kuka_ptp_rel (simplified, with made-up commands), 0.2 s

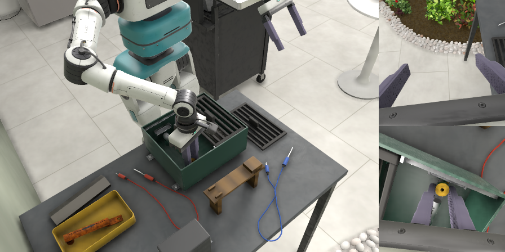R joints 87 43 -108 81 -89 69 30, 523 -283 831, 1 0 -100, 13 -99 0, 25. L joints 17 57 -12 135 -138 86 41, 482 303 991, 67 -2 -75, -3 -100 0, 128. Torso joints 388. Base. Camera 1049 -707 1718, -53 43 -73, 69 72 -7

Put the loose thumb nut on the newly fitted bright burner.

R: PTP_REL {A1 -0.26, A2 -0.20, A3 0.17, A4 -0.45, A5 -0.02, A6 0.11, A7 7.66}
R: GRIP(22.8)
L: PTP_REL {A1 0.16, A2 -0.09, A3 -0.14, A4 -0.08, A5 -0.04, A6 0.07, A7 -0.03}
